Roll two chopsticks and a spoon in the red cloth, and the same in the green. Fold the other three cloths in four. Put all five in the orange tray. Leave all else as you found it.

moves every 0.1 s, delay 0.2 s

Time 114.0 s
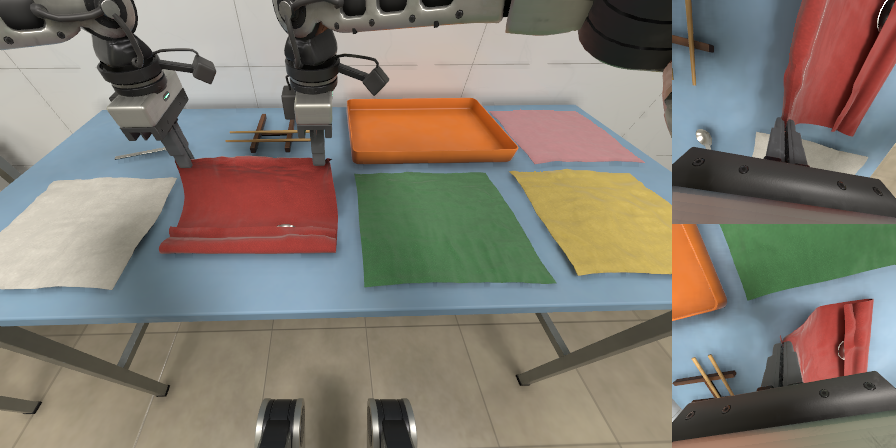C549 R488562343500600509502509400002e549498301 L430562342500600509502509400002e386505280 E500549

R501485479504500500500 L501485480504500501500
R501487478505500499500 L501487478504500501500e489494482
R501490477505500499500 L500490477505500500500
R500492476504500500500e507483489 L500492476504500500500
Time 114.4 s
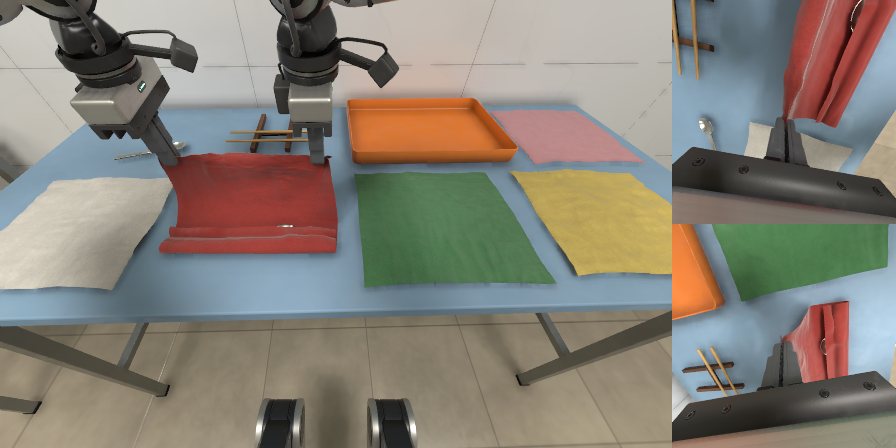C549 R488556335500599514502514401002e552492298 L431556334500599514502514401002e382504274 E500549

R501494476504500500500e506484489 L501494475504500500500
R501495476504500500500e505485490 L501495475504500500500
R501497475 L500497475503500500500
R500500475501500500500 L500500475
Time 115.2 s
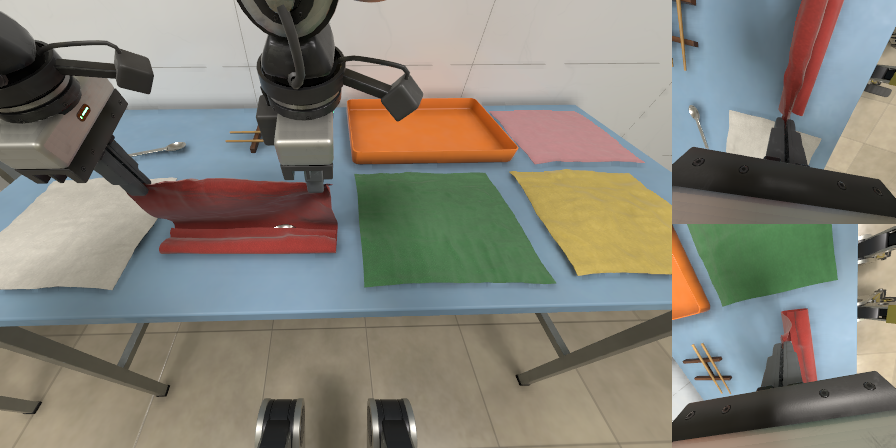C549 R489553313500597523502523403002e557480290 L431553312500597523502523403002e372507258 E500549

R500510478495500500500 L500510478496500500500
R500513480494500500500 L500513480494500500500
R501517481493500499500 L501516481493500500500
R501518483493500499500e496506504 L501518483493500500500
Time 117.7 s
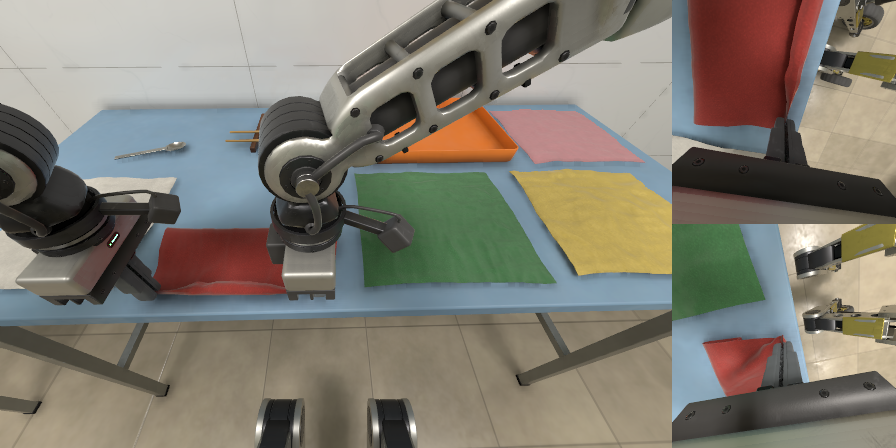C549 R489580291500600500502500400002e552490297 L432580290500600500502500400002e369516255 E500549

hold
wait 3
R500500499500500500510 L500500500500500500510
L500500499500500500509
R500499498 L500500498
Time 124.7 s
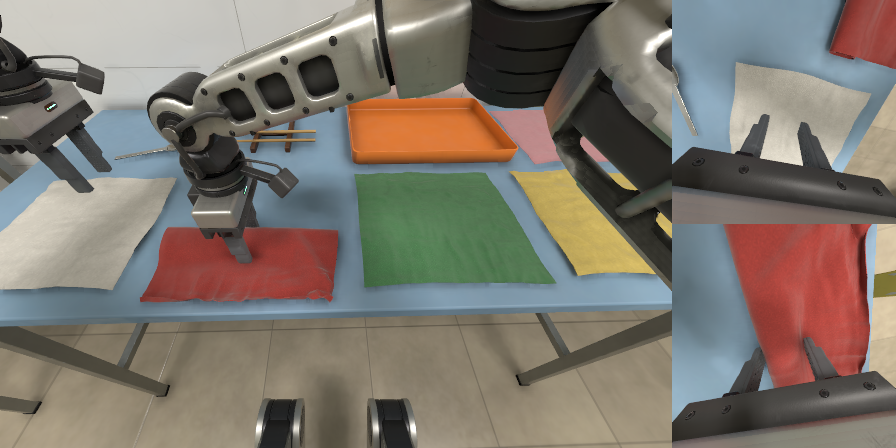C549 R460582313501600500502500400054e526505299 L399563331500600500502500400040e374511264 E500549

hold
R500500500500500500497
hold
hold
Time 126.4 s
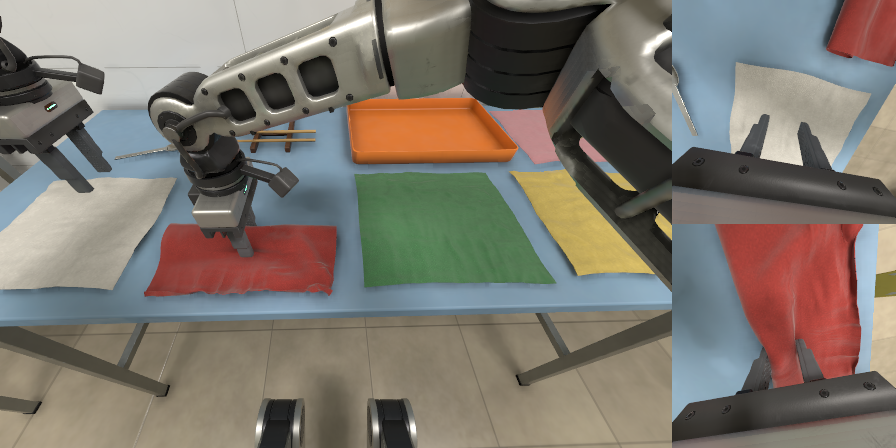C549 R460582313501600500502500400034e526505299 L399563331500600500502500400040e374511264 E500549

R500500501500500500497
hold
R500500500500500500497
R500500500
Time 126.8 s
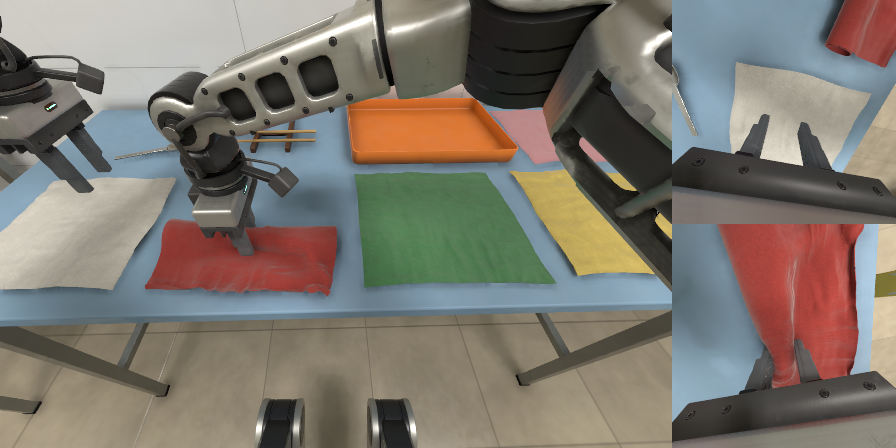C549 R460582314501600500502500400028e526505299 L399563331500600500502500400040e374511264 E500549

R500500500500500500497
R500500501
R500501501500500500497
hold
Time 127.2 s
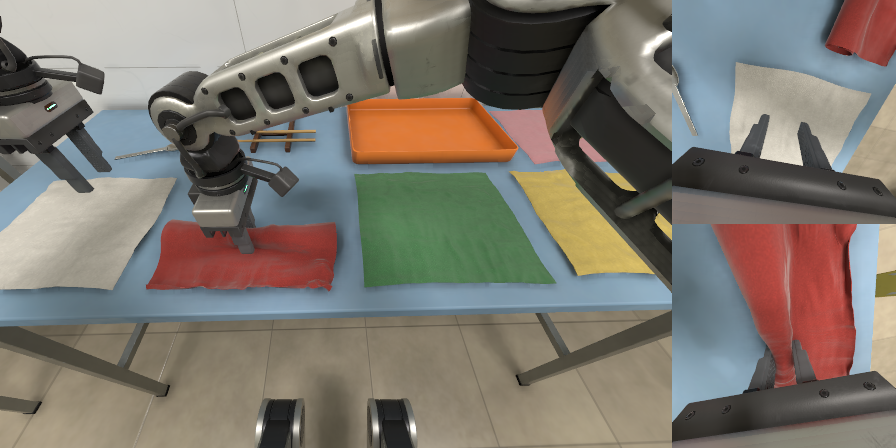C549 R460582314501600500502500400023e526505299 L399563331500600500502500400040e374511264 E500549

hold
R500500500
R500500500500500500497
hold
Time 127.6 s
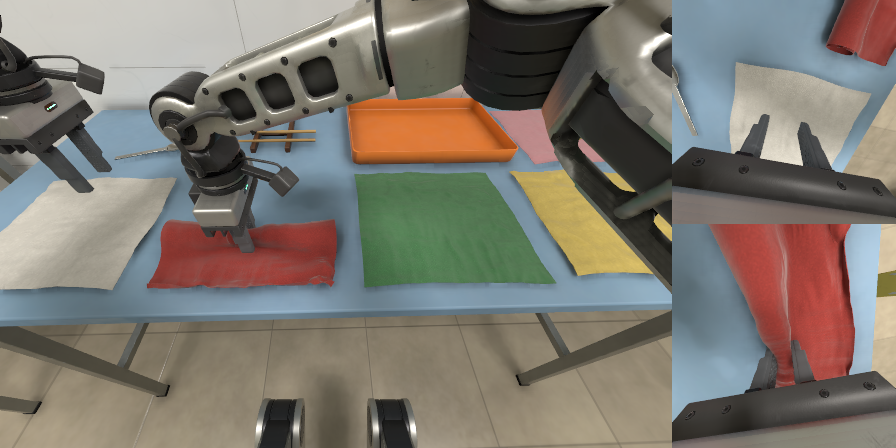C549 R460582314501600500502500400020e526505299 L399563331500600500502500400040e374511264 E500549

R500500500500500500497
hold
hold
hold
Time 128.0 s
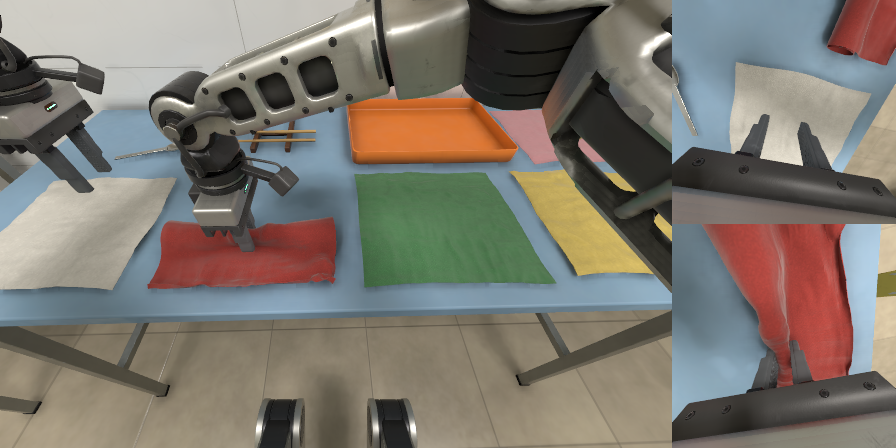C549 R460582314501600500502500400017e526505299 L399563331500600500502500400040e374511264 E500549

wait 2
R500498500
R500495500501500500500
R501490501503500500500
R501487502503500500500
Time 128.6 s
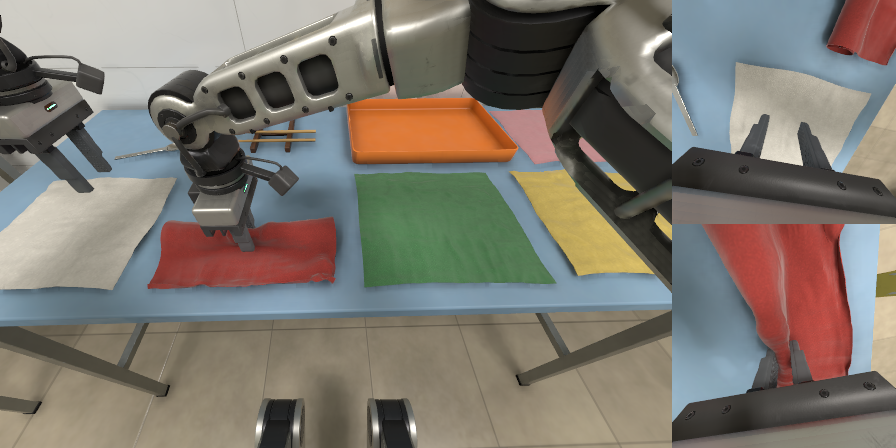C549 R460582314501600500502500400017e526505299 L399563331500600500502500400040e374511264 E500549

R502485503503500500500
R502485504504500500500
R503482506506500500500
R503480508507500500500
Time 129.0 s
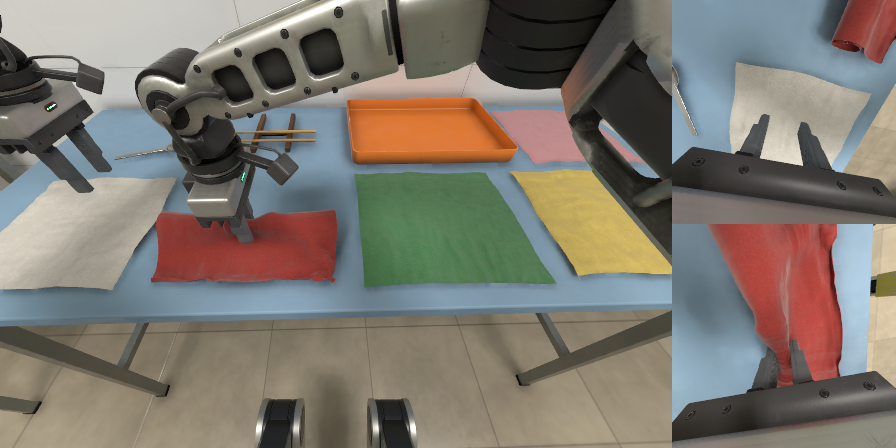C549 R460576315501600505502505400017e527501298 L399563331500600500502500400040e374511264 E500549

R504479512507500500500
R504480515507500500500e504484493
R504483516508500500500 Le500498499
R504487517509500500500
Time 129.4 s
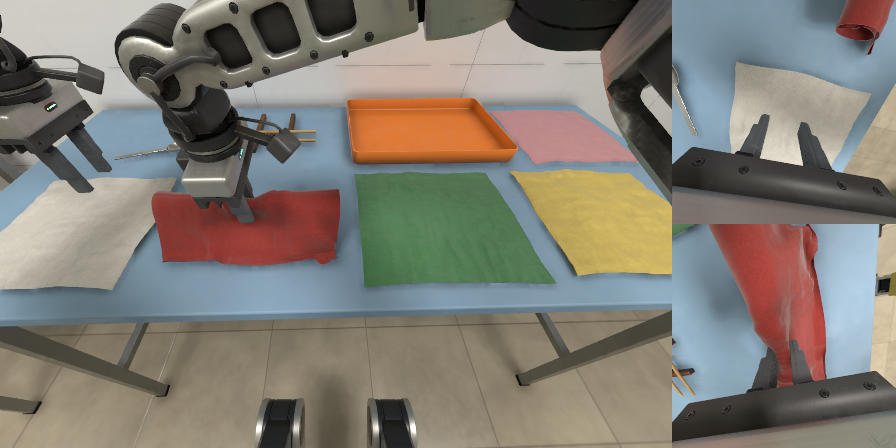C549 R462568319501599515502515401017e529495296 L399563331500600500502500400040e374511264 E500549

R504491519509500500500
R504493520509500500500
R503496517508500500500
R502498513506500500500
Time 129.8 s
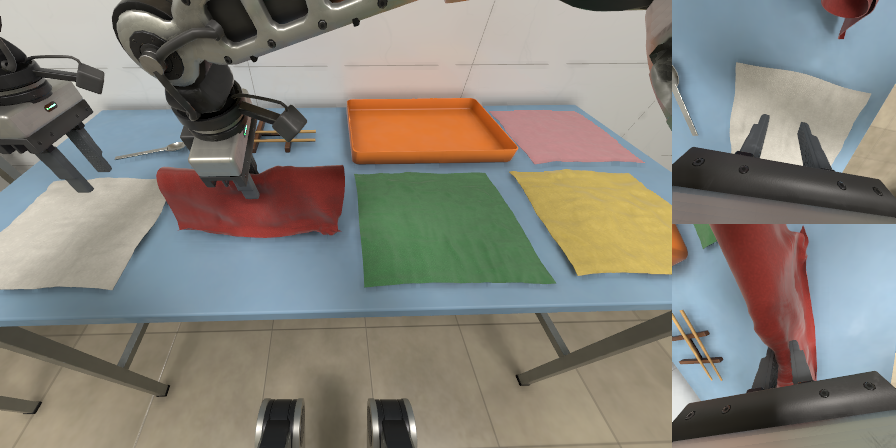C549 R463563327500596527502527404017e530490294 L399563331500600500502500400040e374511263 E500549

R501499507
hold
hold
hold
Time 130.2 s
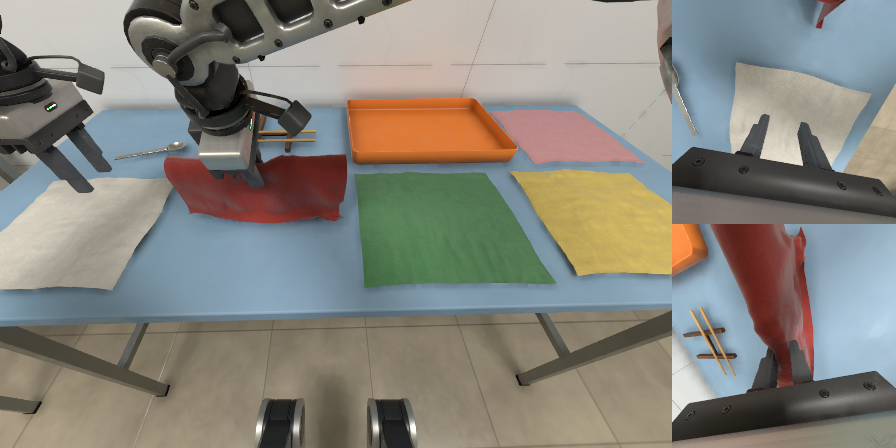C549 R464562331500594534502534406017e530489294 L399563331500600500502500400040e374511263 E500549

hold
hold
hold
hold
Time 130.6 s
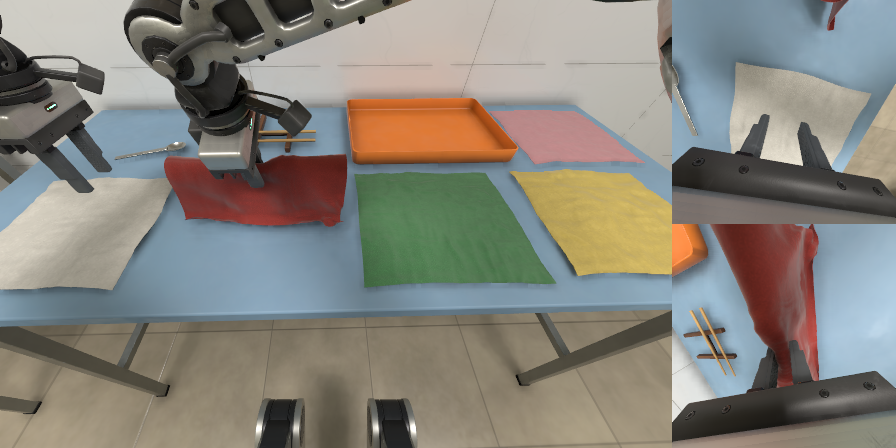C549 R464562331500594534502534406017e530489294 L399563331500600500502500400040e374511263 E500549

hold
hold
hold
hold
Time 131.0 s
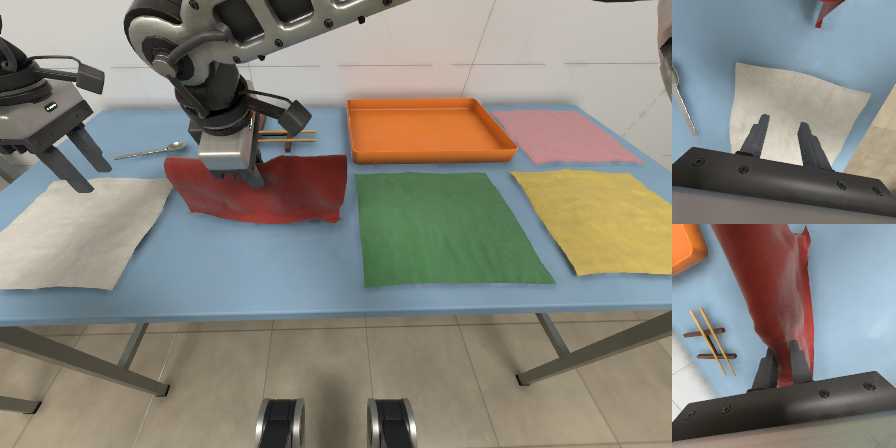C549 R464562331500594534502534406017e530489294 L399563331500600500502500400040e374511263 E500549

hold
hold
hold
hold
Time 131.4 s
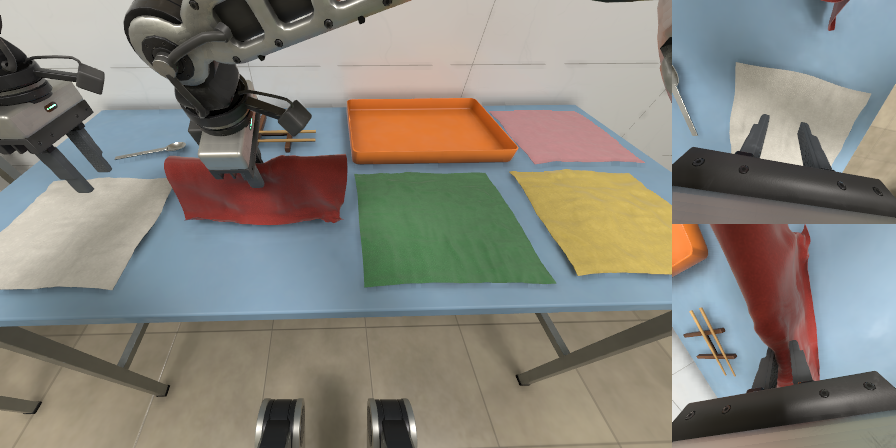C549 R464562331500594534502534406017e530489294 L399563331500600500502500400040e374511263 E500549

hold
hold
hold
hold
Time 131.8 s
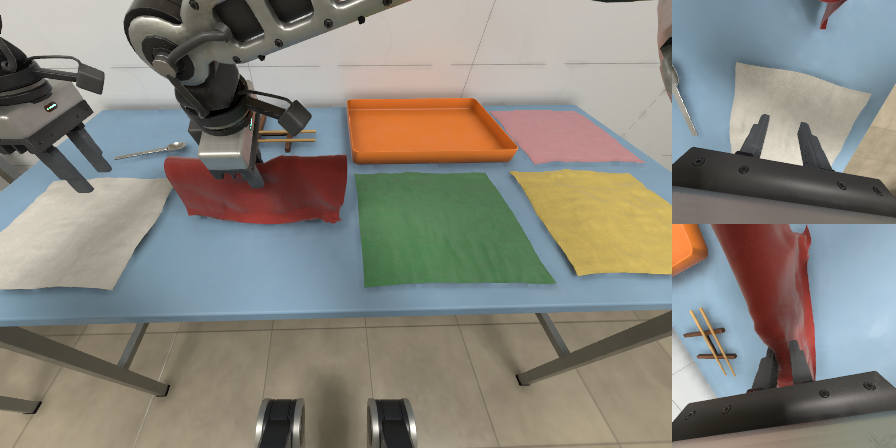C549 R464562331500594534502534406017e530489294 L399563331500600500502500400040e374511263 E500549

hold
hold
hold
hold
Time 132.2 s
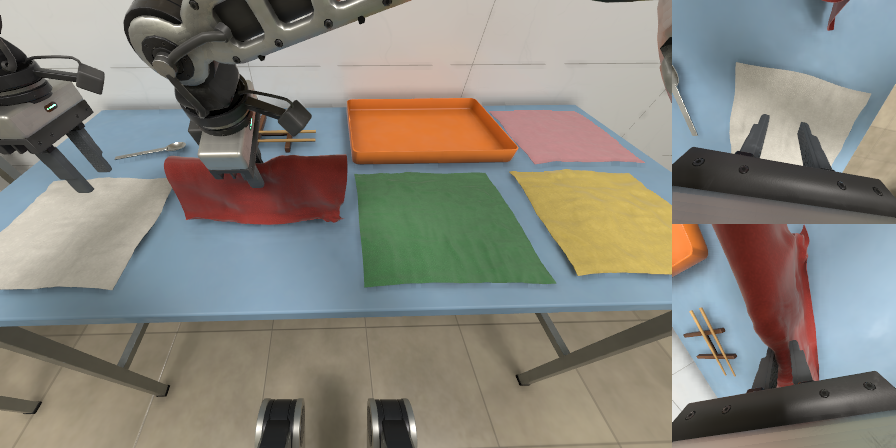C549 R464562331500594534502534406017e530489294 L399563331500600500502500400040e374511263 E500549

hold
hold
hold
hold
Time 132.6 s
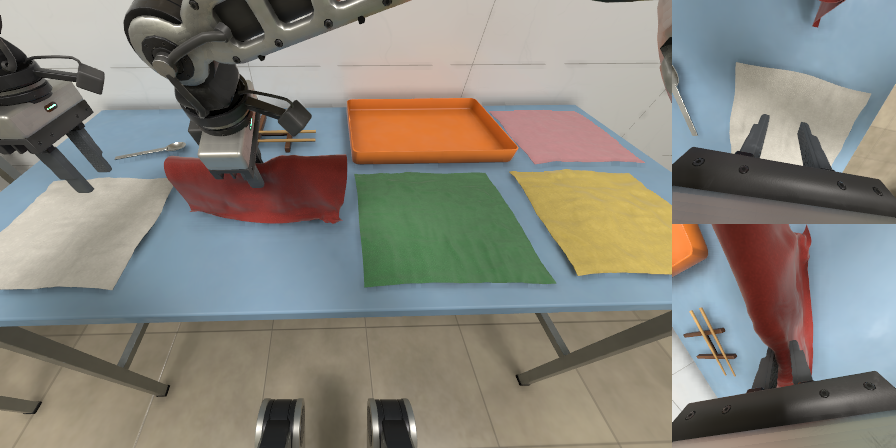C549 R464562331500594534502534406017e530489294 L399563331500600500502500400040e374511263 E500549

hold
hold
hold
hold
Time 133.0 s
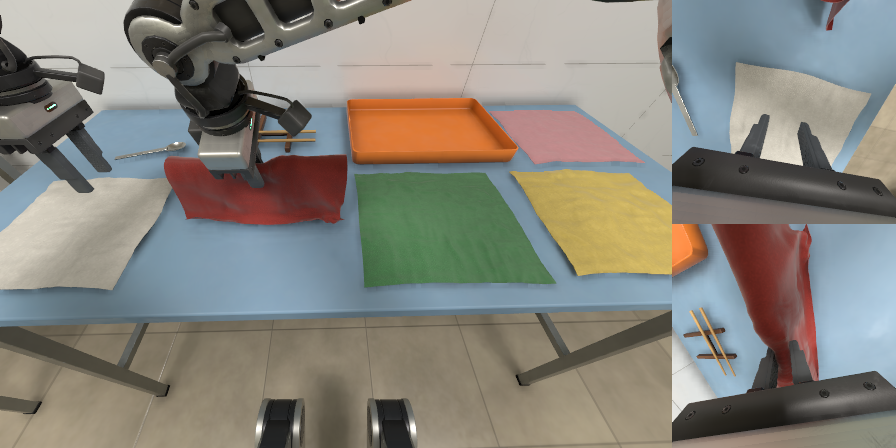C549 R464562331500594534502534406017e530489294 L399563331500600500502500400040e374511263 E500549

hold
hold
hold
hold
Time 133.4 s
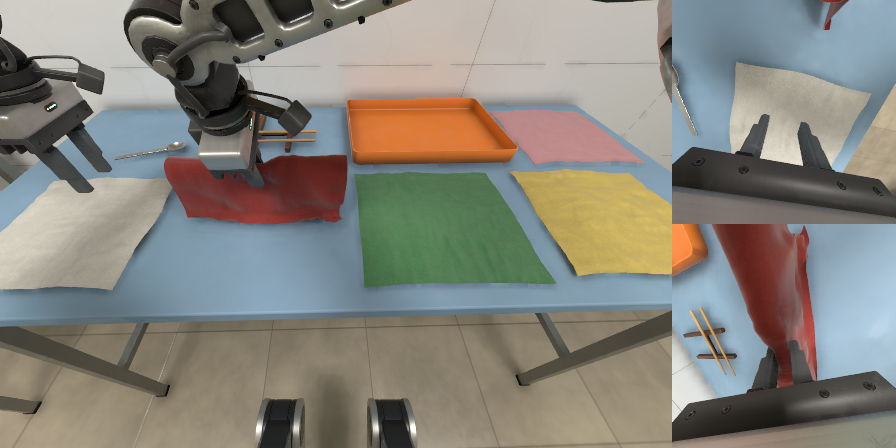C549 R464562331500594534502534406017e530489294 L399563331500600500502500400040e374511263 E500549

hold
hold
hold
hold
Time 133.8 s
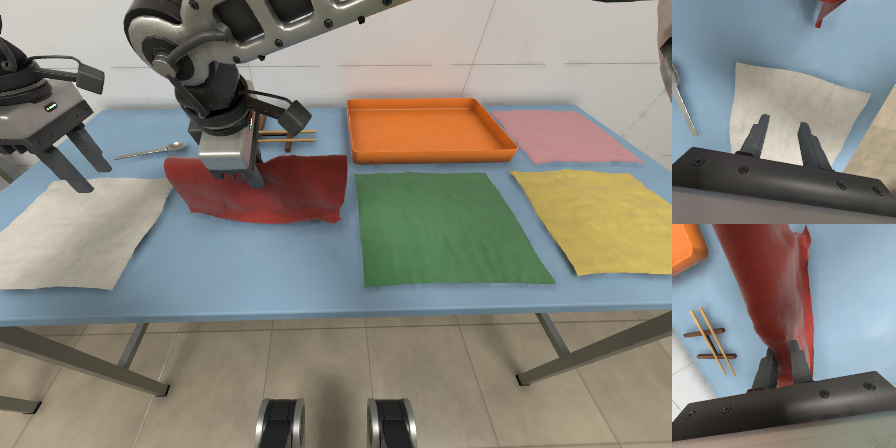C549 R464562331500594534502534406017e530489294 L399563331500600500502500400040e374511263 E500549

hold
hold
hold
hold
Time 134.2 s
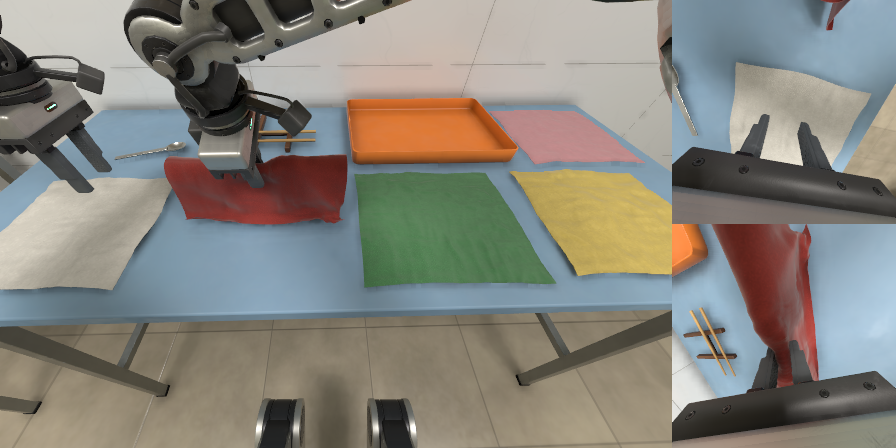C549 R464562331500594534502534406017e530489294 L399563331500600500502500400040e374511263 E500549

hold
hold
hold
hold
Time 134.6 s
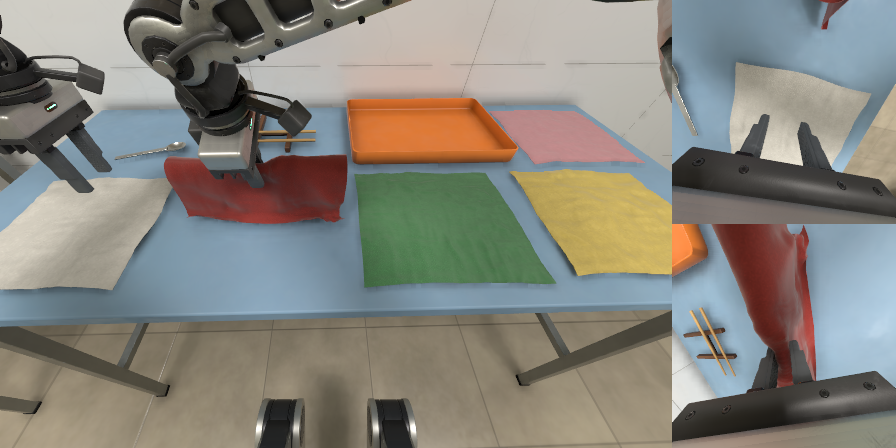C549 R464562331500594534502534406017e530489294 L399563331500600500502500400040e374511263 E500549

hold
R500502497
R500505494499500500500
R501508490498500500500
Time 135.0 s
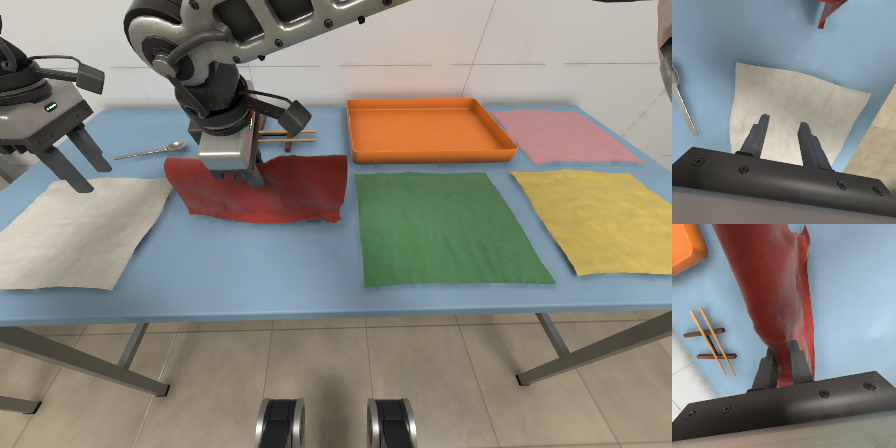C549 R464562331500594534502534406017e530489294 L399563331500600500502500400040e374511263 E500549

R501510487497500500500
R501509486497500500500
R501508486495500500500
R501508485494500500500
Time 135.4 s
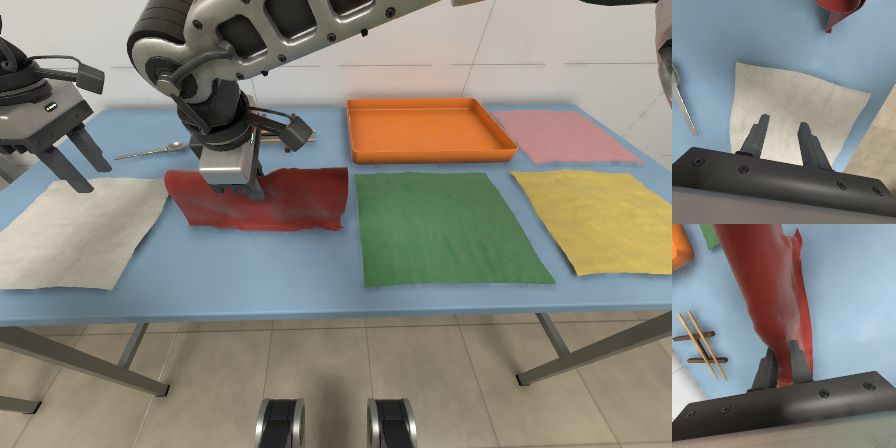C549 R464565327501595531502531405017e531490294 L399563331500600500502500400040e374511263 E500549

R500508484493500500500
R500507484493500500500
R501506485492500500500
R501506486492500500500
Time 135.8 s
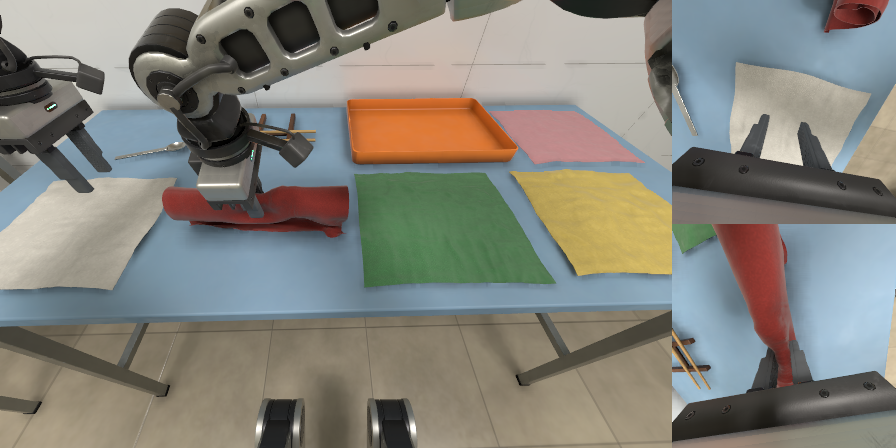C549 R465569319500598521502521402017e532492295 L399563331500600500502500400040e374511263 E500549

R501507486491500500500
R500507487489499500500
R501507488488500500500
R501507489487500499500
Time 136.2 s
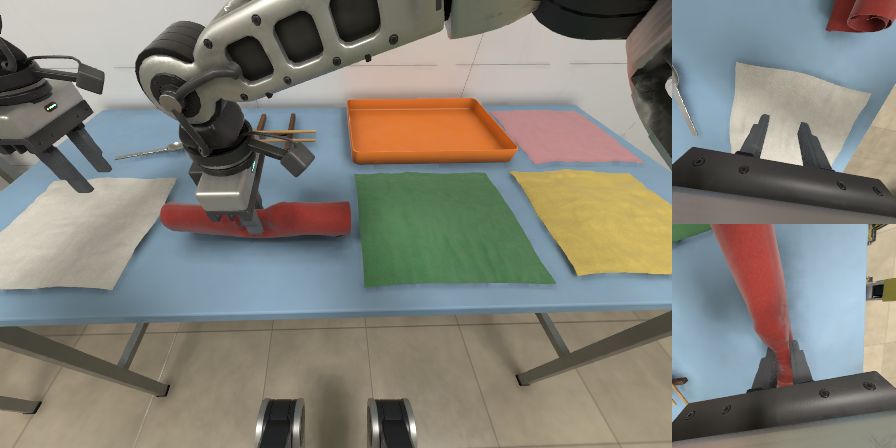C549 R465572314500600510502510401017e532494297 L399563331500600500502500400040e374511264 E500549

R501507489487500499500
R500506490487500500500
R500505491487500500500
R500505492487500500500
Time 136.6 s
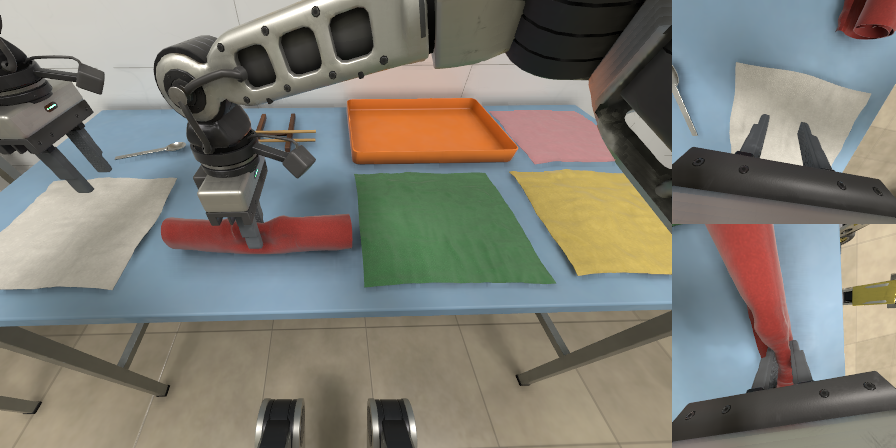C549 R465575309501600491502491400017e533500300 L399563331500600500502500400040e374511263 E500549

R500505493487500500500
R500504494487500500500
R500503494488500499500
R500503494488500499500
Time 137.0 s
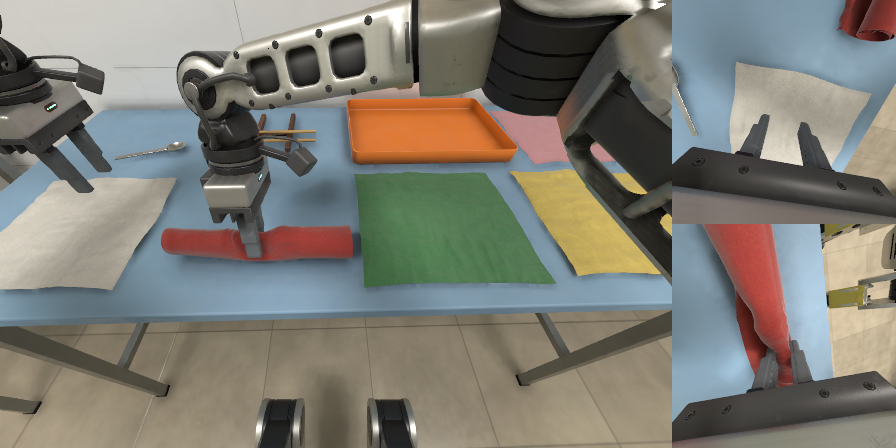C549 R465577306501595469502469405017e532509302 L399563331500600500502500400040e374511263 E500549

R500502495487500500500
R501502498487500500500
R500502499487500500500
R500502500487500500500
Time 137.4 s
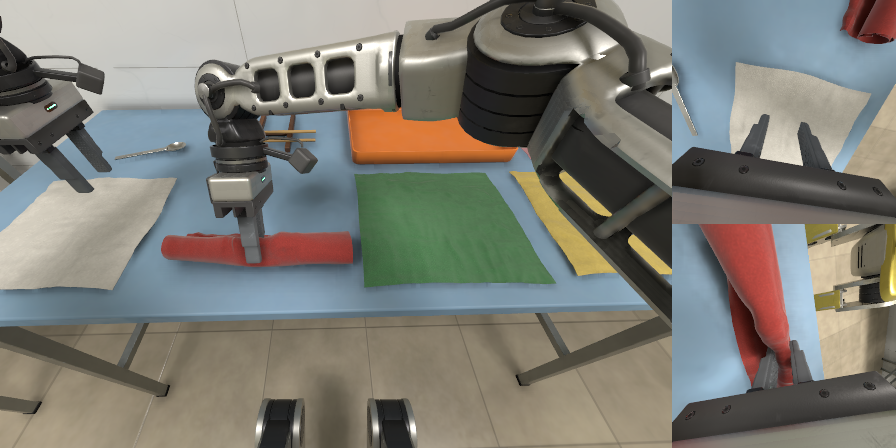C549 R466578304502588452502452412017e530516303 L399563331500600500502500400040e374511263 E500549

R500501500487500499500
R500501501488500499500
R500501501488500500500
R500501502490500500500
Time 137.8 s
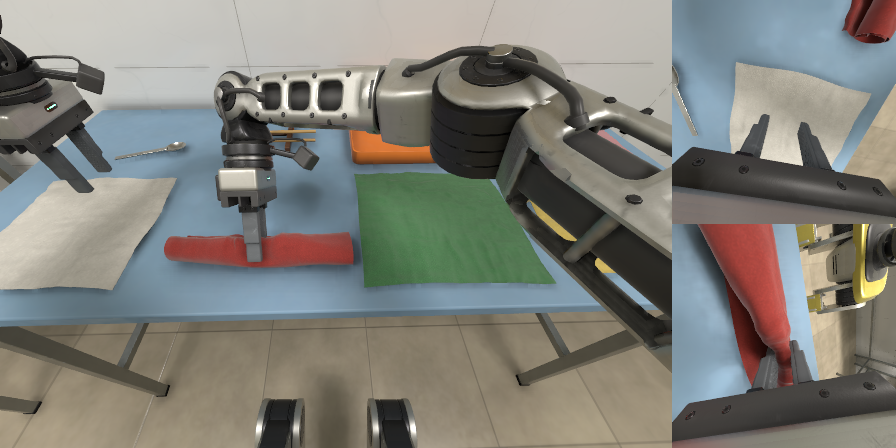C549 R465578304502578438501438422017e527522302 L398563331500600500502500400040e374511263 E500549

R500500502493500500500
R500500501
hold
hold
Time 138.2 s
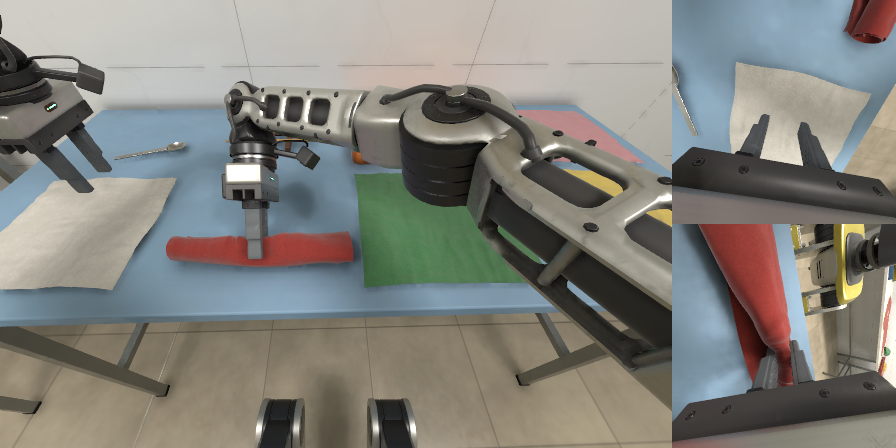C549 R466579304502569428501428431017e521529300 L399563331500600500502500400040e374511263 E500549

hold
hold
R500499499
R500499497500500500496
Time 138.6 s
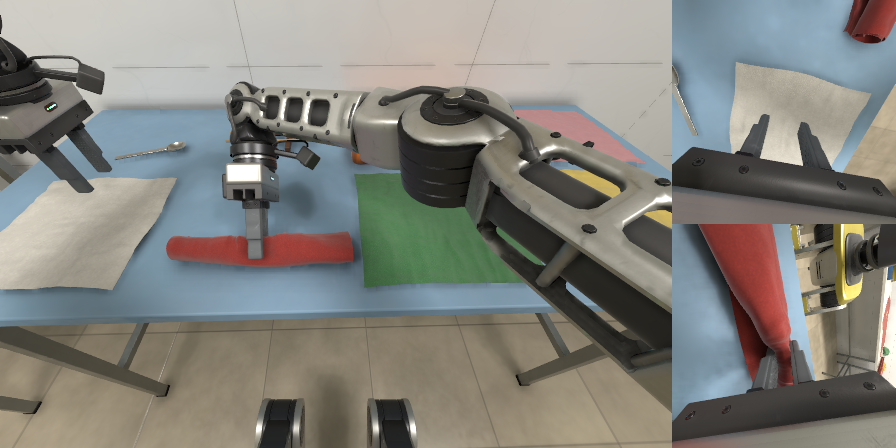C549 R466579304502569428501428431017e520529300 L399563331500600500502500400040e374511263 E500549

R500498497500500500509
R500497497500500500510
R500497497
R500498498500500500511
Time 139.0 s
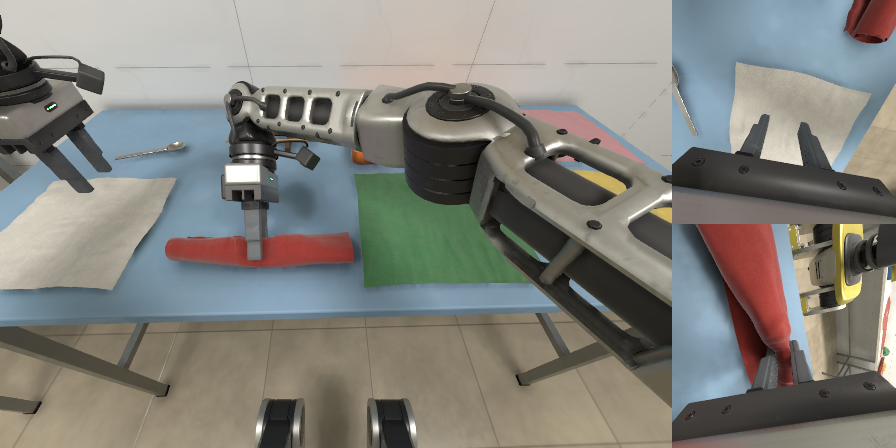C549 R466578303502569428501428431027e521528300 L399563331500600500502500400040e374511263 E500549

R500498499
R500499501
R500498502501500500500
R500498502502500500500
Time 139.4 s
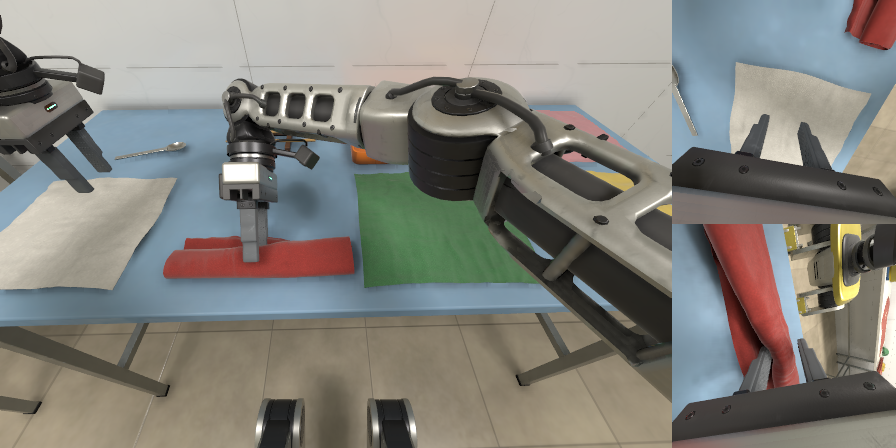C549 R466577303502569428502428431038e522528301 L399563331500600500502500400040e374511263 E500549

R500498504502500500500
R500499507502500500503
R500499508503500500500
R500498509503500500500
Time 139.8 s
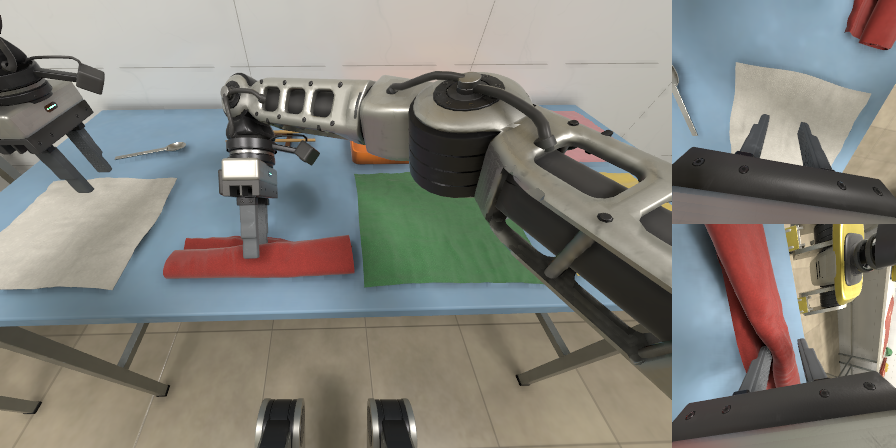C549 R465576304502571430502430429038e522527301 L399563331500600500502500400040e374511263 E500549

R500497509504500500500
R499496509505500500500
R499494510506500500500
R499493510507500500500
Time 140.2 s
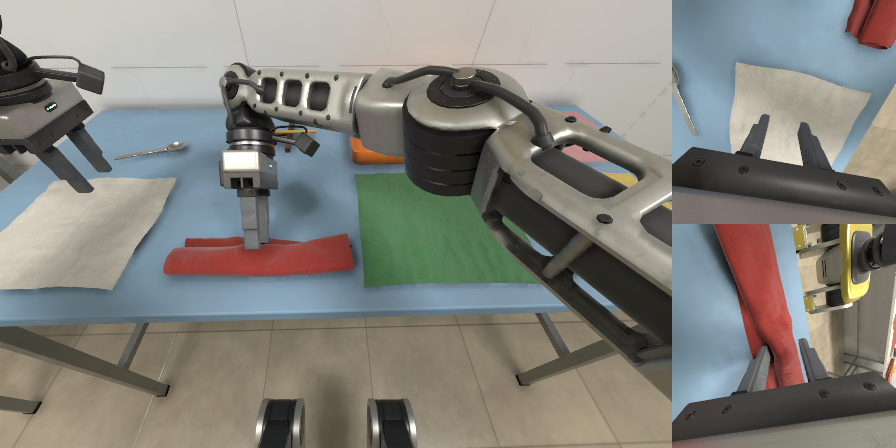C549 R465575308502576435501434424041e521525300 L399563331500600500502500400040e374511263 E500549

R500491509508500500500
R501489509509500500500
R501489508511500500500
R501489507512500500500
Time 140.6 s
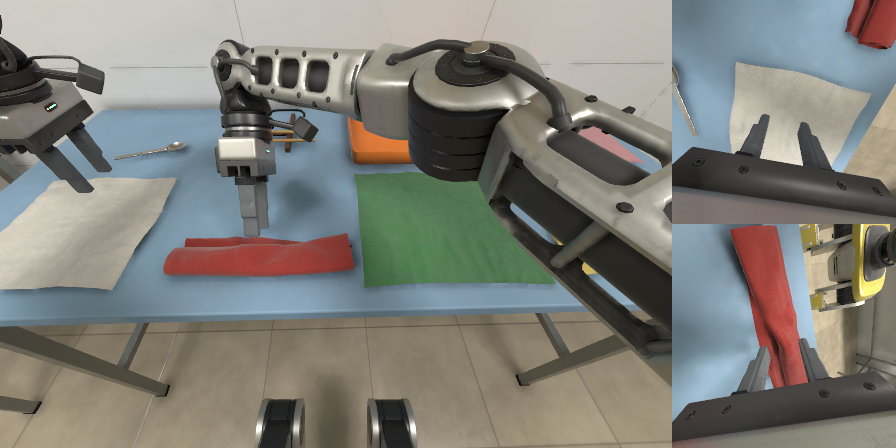C549 R465572312502582442501442418041e521521300 L399563331500600500502500400040e374511263 E500549

R502489506512500501500e513476501
R503489505512500501500
R504488504512500500500
R504487504512500500500
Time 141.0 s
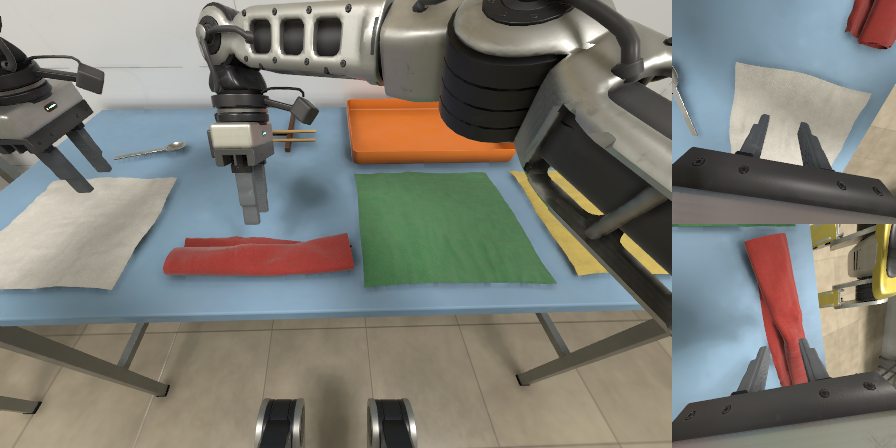C549 R466566315501591460502460409041e527510301 L399563331500600500502500400040e374511263 E500549

R503490503510500500500
R502493502507500500500
R501496501
hold
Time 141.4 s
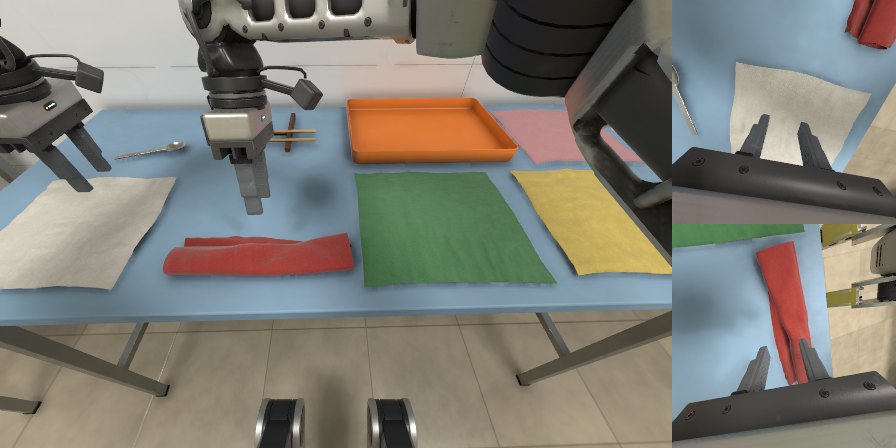C549 R467562316502596473502473404041e531503300 L399563331500600500502500400040e374510264 E500549

hold
B501500500
B510500500
B525500500
B539500500
